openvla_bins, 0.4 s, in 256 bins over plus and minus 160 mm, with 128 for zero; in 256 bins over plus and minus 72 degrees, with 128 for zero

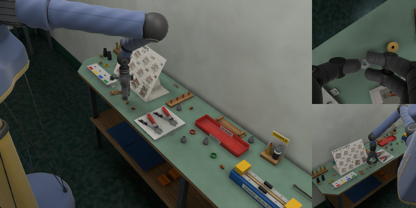R -185 -46 1794, -2 78 63, -6 -63 78, 6, tips 0 -16 159, 15 12 160, -15 12 161. Base. Camera 1163, 2 -78 -63

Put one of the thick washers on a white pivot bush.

187 168 70 127 148 144 0 128 128 128 128 128 128 128 128 128 128 128 128
